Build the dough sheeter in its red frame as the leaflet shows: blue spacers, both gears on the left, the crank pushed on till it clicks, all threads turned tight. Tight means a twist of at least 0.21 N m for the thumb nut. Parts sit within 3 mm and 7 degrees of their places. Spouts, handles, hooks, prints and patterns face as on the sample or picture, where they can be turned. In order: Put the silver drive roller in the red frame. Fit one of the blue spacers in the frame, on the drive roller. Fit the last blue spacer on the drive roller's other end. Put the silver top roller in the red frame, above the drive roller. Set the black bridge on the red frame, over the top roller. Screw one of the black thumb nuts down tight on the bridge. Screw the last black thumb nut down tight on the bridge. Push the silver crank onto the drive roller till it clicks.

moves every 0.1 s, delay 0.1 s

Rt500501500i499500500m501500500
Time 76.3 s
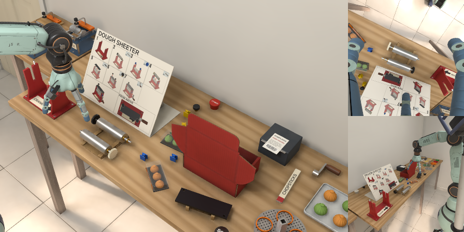C544 R418732505500600499428501570142t500418647i571541647m429541647e347647459

R501503503500503500500t500512500i490494500m510494500
R503508507500506500500
R507517514500513500500t500511500i491495500m509495500
R512527521500521500500t500507499i491495499m509495499
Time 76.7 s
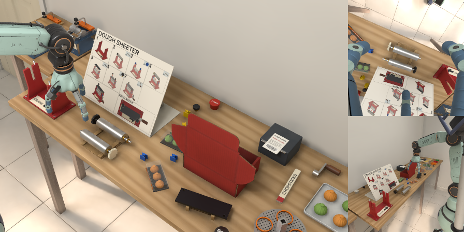C544 R419734507500600499433501575126t500429647i562535647m438535647e349648460

R515534527500527500500t500506500i491495500m509495500
R516537530501530500500t500505500i491495500m509495500
R516538531501531500500t500506500i490494500m510494500
R516538530501531499500t500507500i490494500m510494500
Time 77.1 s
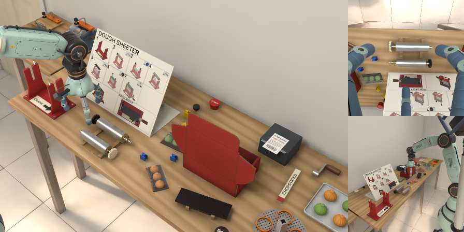C544 R425749519499600499469501595107t500436647i552530647m448530647e360653469

R516538531501531499500t500508500i492495500m508495500
R516538531501531500500t500508500i496498500m504498500
R516537530501530500500t500508500i498499500m502499500
R517539531500531500500t500498500i496498500m504498500
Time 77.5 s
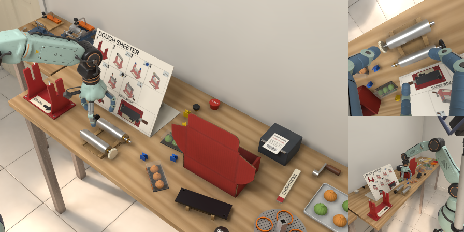C544 R432766533499600499516501599087t500446647i543525647m457525647e371663481

R516537530500529500500t500505500i486492498m514492498
R515535528501528499500t500501500i498499500m502499500
R512528522501523499500t500513499i489494498m511494498
R508518515501515500500t500502500i507504501m493504501
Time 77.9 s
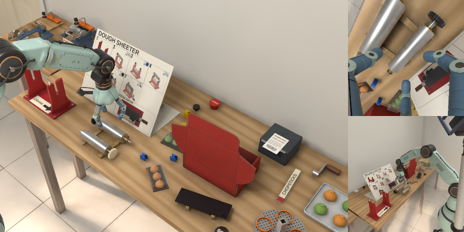C544 R439782545500600499555501583074t500449647i536521646m464521646e381677493

R504510508501508500500
R502503503501503499500
Ri504502500m496502500
hold
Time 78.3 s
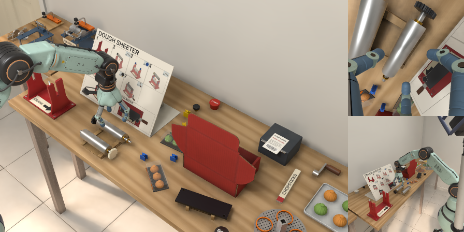C544 R441786548500600500564500576080t500451647i541524647m459524647e384682496

hold
R499506497
R499516494
R499521494
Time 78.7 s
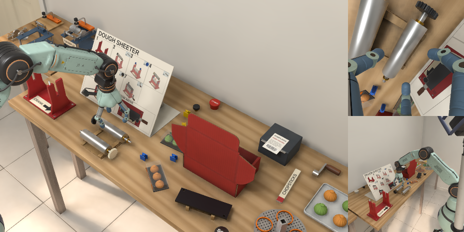C544 R441787548500600500564500577082t500451647i542524647m458524647e384682496

R500522497
R500520499
R500519500
R500515500
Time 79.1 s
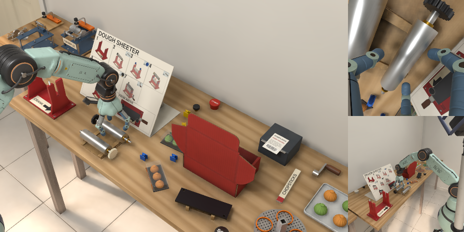C544 R441797546500600500564500577082t500451647i542524647m458524647e386685497

R500511500
R500506500500501500500
hold
hold
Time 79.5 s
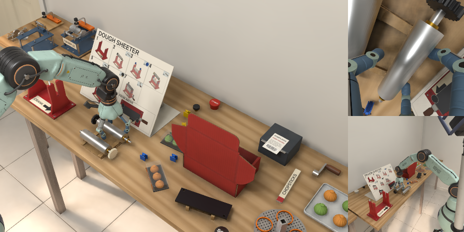C544 R440801546500600500565500576082t500451647i542524647m458524647e387688498

Rt500502500i498499500m502499500
Rt500515500i491495501m509495501
Ri492495501m508495501
Rt500515500i492495501m508495501
Rt500510500i492495501m508495501
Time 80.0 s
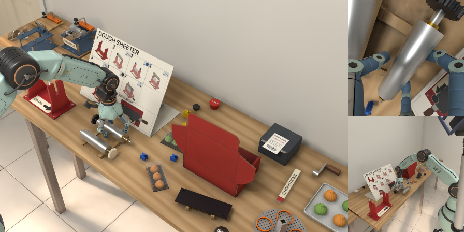C544 R441801546500600500565500576064t500464647i536521648m464521648e387688498

Ri492495501m508495501
Rt500505499i492494500m508494500
Rt500508498i492494499m507494499
Rt500510497i495494499m505494499
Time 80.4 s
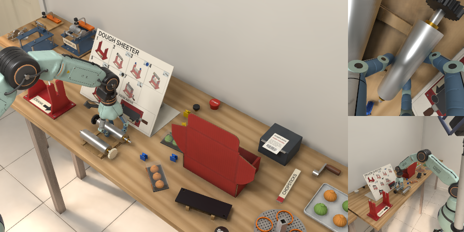C544 R441801547500600500565500576052t500469647i530519649m470519649e387688498

Rt500512496i498495499m502495499
Rt500513495i500495500m501495500
hold
R500499500
hold
